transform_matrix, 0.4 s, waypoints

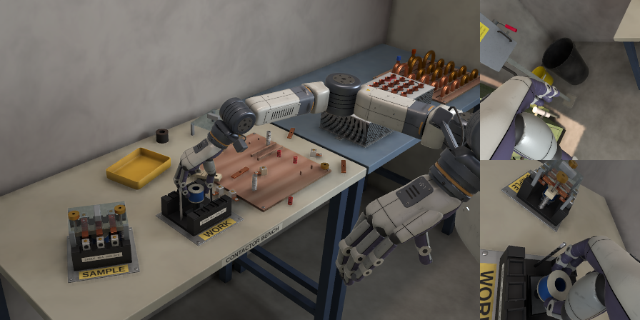R 718 -331 75, 2 0 -100, 99 10 2, 34, tips 15 22 124, 24 71 125, 6 71 125, -10 42 56, -22 41 51. L 527 337 390, 0 0 -100, -100 0 0, 96, tips 15 12 123, 21 -106 124, 4 -106 125, -13 -107 122, -28 -104 102. Base. Camera 836 895 904, -16 -84 -51, -99 17 3
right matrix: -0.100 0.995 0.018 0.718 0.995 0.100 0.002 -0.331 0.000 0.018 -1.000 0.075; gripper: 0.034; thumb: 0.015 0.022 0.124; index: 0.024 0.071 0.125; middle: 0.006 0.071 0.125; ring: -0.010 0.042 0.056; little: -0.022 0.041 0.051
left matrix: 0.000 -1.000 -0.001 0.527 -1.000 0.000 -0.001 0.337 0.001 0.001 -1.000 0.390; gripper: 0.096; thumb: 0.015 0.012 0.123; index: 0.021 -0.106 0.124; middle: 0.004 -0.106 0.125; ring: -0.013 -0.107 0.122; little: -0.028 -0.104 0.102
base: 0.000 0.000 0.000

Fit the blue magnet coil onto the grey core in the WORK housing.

right matrix: -0.098 0.995 0.023 0.716 0.995 0.098 0.002 -0.331 -0.001 0.023 -1.000 0.071; gripper: 0.019; thumb: 0.016 0.037 0.121; index: 0.023 0.064 0.124; middle: 0.006 0.065 0.123; little: -0.021 0.041 0.051
left matrix: 0.000 -1.000 -0.001 0.526 -1.000 0.000 0.000 0.337 0.000 0.001 -1.000 0.390
